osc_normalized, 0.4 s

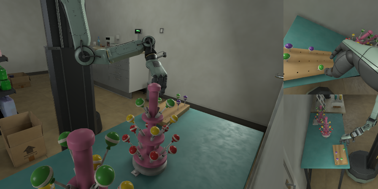R 372 331 137, -1 3 -100, 96 -27 -1, 27, tips 20 24 149, 19 88 150, 8 52 89, -13 49 80. Base. Camera 993 -219 418, -77 54 -35, 57 82 3

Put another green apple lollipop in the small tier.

[-0.039, 0.088, -0.116, -0.042, -0.016, 0.012, 0.54, 0.000, 0.000, 0.000, 0.000, 0.000, 0.000, 0.000, 0.000, 0.000, 0.000, 0.000, 0.000, 0.000, 0.000, 0.000]
